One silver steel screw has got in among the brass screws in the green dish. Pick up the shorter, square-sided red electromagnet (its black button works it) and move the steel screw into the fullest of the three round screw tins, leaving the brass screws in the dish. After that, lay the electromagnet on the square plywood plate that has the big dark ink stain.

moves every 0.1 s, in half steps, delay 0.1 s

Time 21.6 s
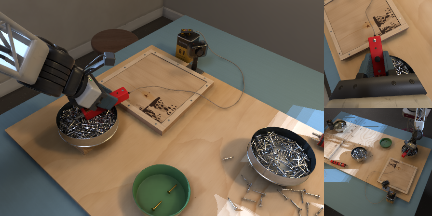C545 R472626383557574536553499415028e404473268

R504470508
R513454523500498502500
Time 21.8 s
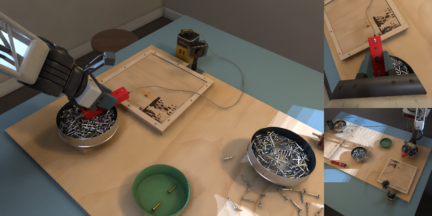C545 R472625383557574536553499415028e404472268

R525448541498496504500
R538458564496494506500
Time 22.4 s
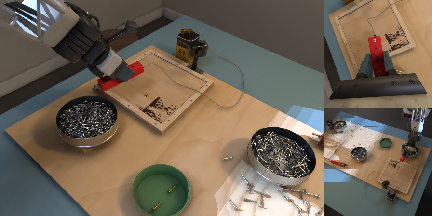C545 R483615401551579536558500418028e410475274

R551530585495490508500
R547542577495490508500
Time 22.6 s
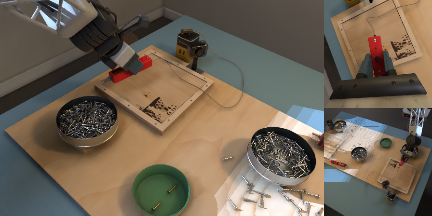C545 R487616408548580535560499420028e414481281

R540548568496492506500
R529540550496494504500
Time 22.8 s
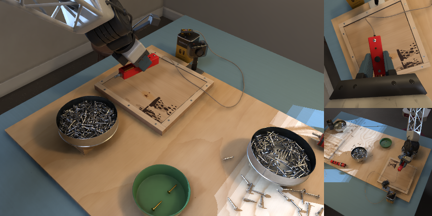C545 R493620417544583535562499422028e419488287

R518526531
R509512513500498502500
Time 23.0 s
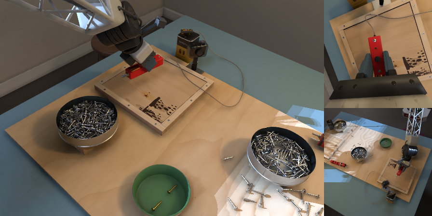C545 R497626425541584534565499424028e422494292

hold
hold
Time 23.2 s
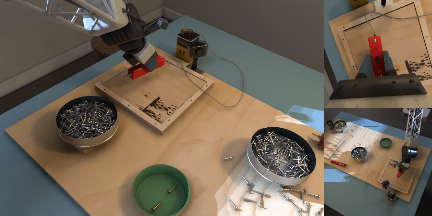C545 R498628427541585534565499424028e423496294

hold
R500514500
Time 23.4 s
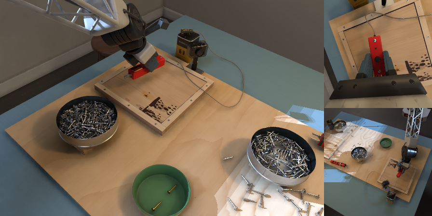C545 R498628427540585535566500424028e423496294

R500528500
R500544500
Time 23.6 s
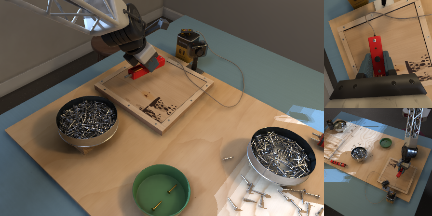C545 R498629427540585535566500424028e423497294

R500548500500502500500
R500540500
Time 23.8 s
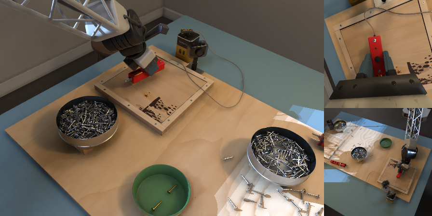C545 R498633427540585535566500424028e424499296

R500520500500500500528
R500506500
